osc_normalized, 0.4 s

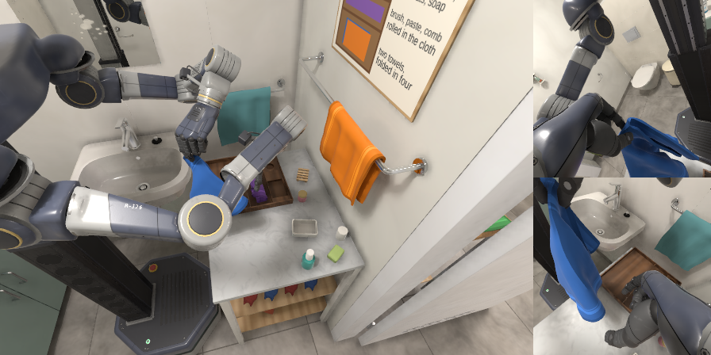R 491 -23 279, -23 -31 -92, -34 92 -22, 47, tips 15 5 125, 15 89 126, 6 44 74, -10 40 66, -21 39 59. L 352 -16 402, -10 -10 -99, 69 71 -15, 0, tips 19 -37 124, 16 -55 125, 7 -45 63, -10 -43 56, -22 -42 51. Base. Camera 429 -530 850, 15 66 -74, 97 -23 -1

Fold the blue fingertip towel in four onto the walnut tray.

[-0.115, 0.033, -0.070, -0.072, -0.098, 0.102, 0.02, 0.000, 0.000, 0.000, 0.000, 0.000, 0.000, 0.000, 0.000, 0.000, 0.000, 0.000, 0.000, 0.000, 0.000, 0.000, 0.000, 0.000, 0.000, 0.000, 0.000, 0.000, 1.00, 0.000, 0.000, 0.000, 0.000, 0.000, 0.000, 0.000, 0.000, 0.000, 0.000, 0.000, 0.000, 0.000, 0.000, 0.000, 0.000, 0.000, 0.000]
